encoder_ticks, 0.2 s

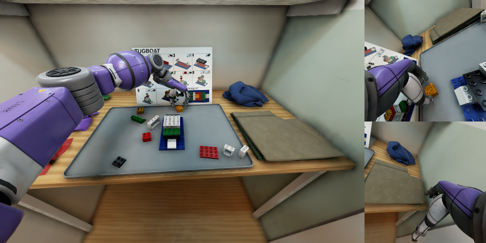R joints 130 78 -73 116 -106 83 -134, 513 -335 166, 0 0 -100, 99 -14 0, 96, tips 15 -12 123, 21 106 124, 4 106 125, -13 107 122. L joints 126 36 -92 47 118 -62 -48, 701 233 45, 0 0 -100, -61 79 0, 44, tips 15 -18 124, 24 -76 126, 6 -76 125, -10 -41 66. Torso joints 277. Base. Head 21 39. Camera 204 30 369, 72 27 -63, 35 -94 0
3530,2931,1223,3373,843,2996,520,96,15,-12,123,21,106,124,4,106,125,-13,107,122,3479,2457,1007,2584,3386,1339,1501,44,15,-18,124,24,-76,126,6,-76,125,-10,-41,66,277,0,0,2048,2283,2496

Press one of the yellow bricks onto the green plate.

3530,2931,1223,3373,843,2996,520,96,15,-12,123,21,106,124,4,106,125,-13,107,122,3477,2457,1008,2584,3386,1340,1501,40,15,-18,124,24,-73,126,6,-74,125,-10,-41,66,277,0,0,2048,2283,2496
